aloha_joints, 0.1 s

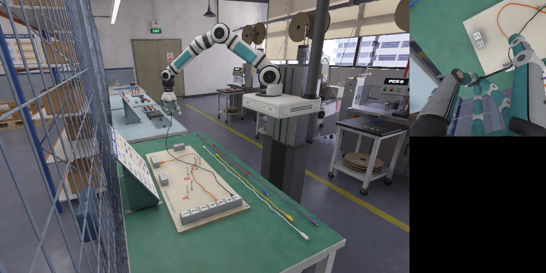R joints 39 44 84 0 49 -53, 550 -400 1083, 4 -4 -100, 97 24 3, 7, tips 0 -11 145, 89 -29 145, 6 9 145, -7 10 145, -88 -29 145. Torso joints 856. Base. Camera 883 987 1443, -36 -86 -36, -92 40 -4
[0.684, 0.763, 1.464, -0.002, 0.858, -0.922, 0.05, 0.000, -0.011, 0.145, 0.089, -0.029, 0.145, 0.006, 0.009, 0.145, -0.007, 0.010, 0.145, -0.088, -0.029, 0.145, 0.856, 0.000, 0.000, 0.000]

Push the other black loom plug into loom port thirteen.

[0.711, 0.748, 1.362, -0.009, 0.958, -0.976, 0.00, 0.000, 0.002, 0.136, 0.089, -0.029, 0.145, 0.000, -0.001, 0.138, 0.000, -0.001, 0.137, -0.088, -0.029, 0.145, 0.856, 0.000, 0.000, 0.000]
